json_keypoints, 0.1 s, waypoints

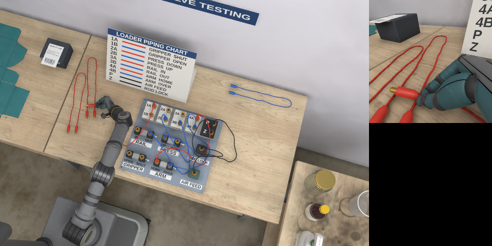R 641 161 4, -22 75 -62, 96 27 -1, 0, tips 13 32 106, 14 45 106, 5 37 62. Base. Camera 109 -419 1957, 28 7 -96, 30 -95 2
{"arm": {"points": [667.3, 70.5, 78.0, 631.6, 158.3, 3.8, 650.8, 163.7, 3.7], "thumb": [12.9, 32.2, 105.7], "index": [13.6, 45.2, 106.0], "middle": [5.3, 36.6, 62.3]}, "base": [0.0, 0.0, 0.000]}

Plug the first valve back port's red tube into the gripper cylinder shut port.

{"arm": {"points": [666.7, 70.7, 78.8, 631.3, 158.3, 4.1, 650.6, 163.8, 4.1], "thumb": [12.8, 38.7, 105.1], "index": [14.6, 41.4, 105.1], "middle": [5.3, 36.6, 61.8]}, "base": [-0.1, 0.0, 0.000]}
